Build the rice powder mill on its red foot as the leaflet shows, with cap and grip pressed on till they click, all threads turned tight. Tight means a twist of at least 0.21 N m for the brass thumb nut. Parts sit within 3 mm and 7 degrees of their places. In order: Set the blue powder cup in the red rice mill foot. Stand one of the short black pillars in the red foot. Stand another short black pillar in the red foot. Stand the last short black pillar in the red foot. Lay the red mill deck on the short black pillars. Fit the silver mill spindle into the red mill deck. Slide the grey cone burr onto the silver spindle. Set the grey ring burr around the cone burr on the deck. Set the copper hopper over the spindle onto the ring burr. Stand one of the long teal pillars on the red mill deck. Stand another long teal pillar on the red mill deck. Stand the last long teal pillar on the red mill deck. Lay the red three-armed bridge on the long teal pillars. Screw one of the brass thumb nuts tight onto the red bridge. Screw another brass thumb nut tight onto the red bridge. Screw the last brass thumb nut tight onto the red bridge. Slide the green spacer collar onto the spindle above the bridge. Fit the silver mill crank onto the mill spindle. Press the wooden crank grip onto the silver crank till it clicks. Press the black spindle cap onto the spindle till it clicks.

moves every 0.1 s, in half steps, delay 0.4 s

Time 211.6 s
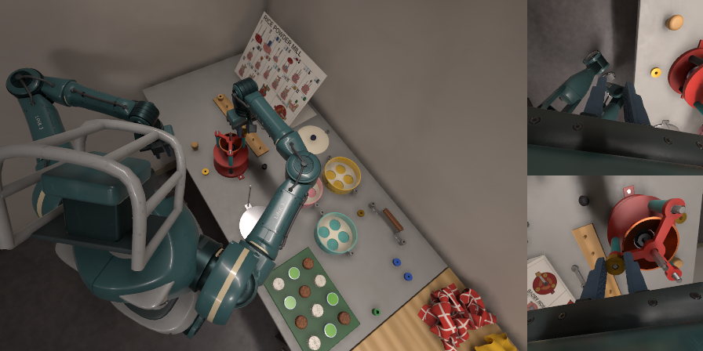C564 R498710395501600499411500454025e535654331 L429711368500600501595500531025e355653382

R503500504502590498500
R503500504502604500500
R503500504502602498500
R503500504502578498500
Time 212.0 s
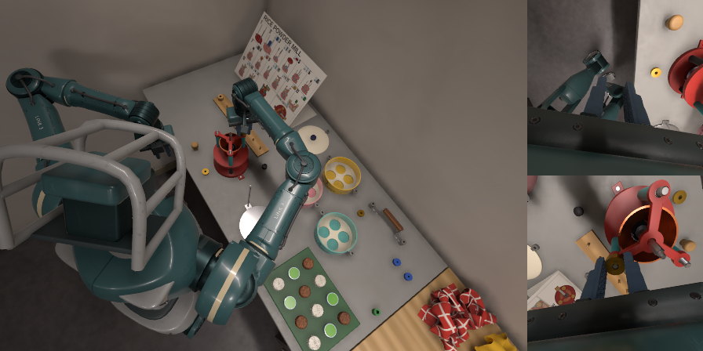C564 R497710395501600499401501487025e535653331 L429711368500600501595500531025e355653382

R503500504502552498500
R505500503502540498500
R505500503502536498500
R505500503502536498500
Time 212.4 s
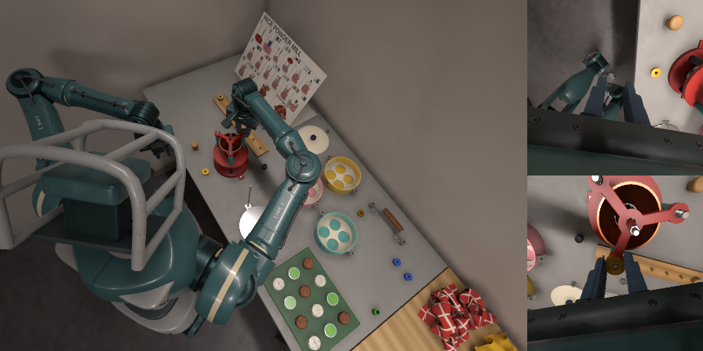C564 R497710395500600499415501553025e535652331 L429711368500600501595500531025e355653382

R505500503502540498500
R505500503502564498500
R505500503502592498500
R505500503502606498500
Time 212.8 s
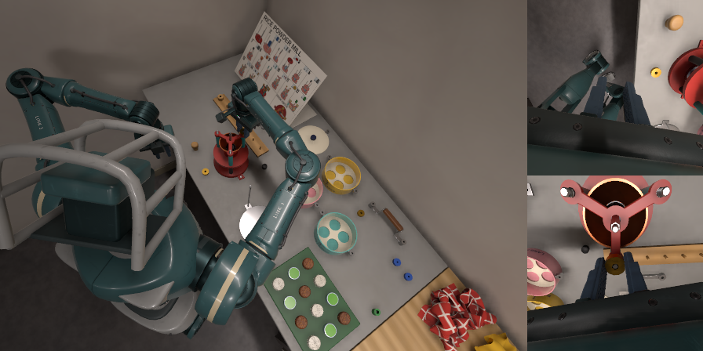C564 R497710395501600499433501574025e534652331 L429711368500600501595500531025e355653382

R507500503502608498500
R506500501502608498500
R506500501502600498500
R506500501502568498500
